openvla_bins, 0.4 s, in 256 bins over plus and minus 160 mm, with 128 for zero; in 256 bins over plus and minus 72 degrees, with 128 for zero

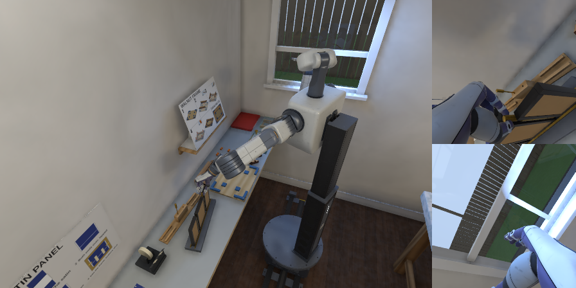R 578 -596 1722, -53 -53 66, 82 -11 57, 96, tips 15 -12 123, 21 106 124, 4 106 125, -13 107 122, -28 104 102. L -80 276 1382, -6 98 16, 97 10 -22, 1, tips 15 -35 124, 16 -58 126, 7 -45 63, -10 -42 56, -22 -42 51. Base. Camera 1245, -6 -79 -61

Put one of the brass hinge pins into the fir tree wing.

128 128 128 128 128 128 255 128 128 128 128 128 128 128 128 128 128 128 128 128 128 128 129 135 134 128 128 128 0 128 129 128 128 128 128 128 128 128 128 128 128 128 128 128 128 128 128
